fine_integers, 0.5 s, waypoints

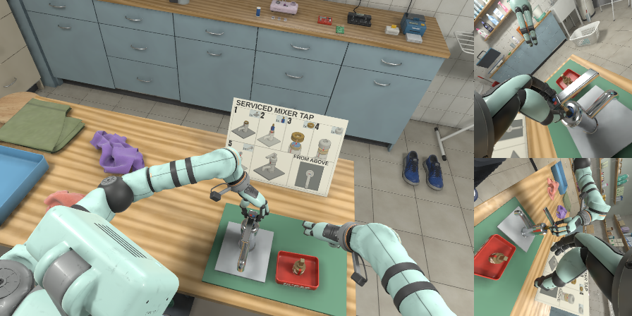R 413 -360 260, 40 -11 -91, 27 96 0, 60, tips 13 3 104, 18 75 105, 3 76 105. L 475 -174 187, -9 -2 -100, 3 100 -3, 21, tips 13 -21 104, 18 -53 106, 4 -54 105. Base. Camera -51 -203 1001, 67 11 -74, 23 -97 6
41342,-35991,25995,3658,26897,-776,6007,1264,279,10443,1756,7512,10543,330,7580,10503,47541,-17387,18725,-465,-30492,393,2056,1304,-2068,10423,1814,-5342,10578,409,-5427,10520,0,0,0

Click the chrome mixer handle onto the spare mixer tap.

41351,-35992,25925,3658,26898,-774,5991,1267,266,10442,1752,7531,10542,333,7598,10504,47500,-17596,18286,-869,-29104,604,551,1551,-4218,9750,1713,-3901,10072,410,-4806,10267,14,18,-4
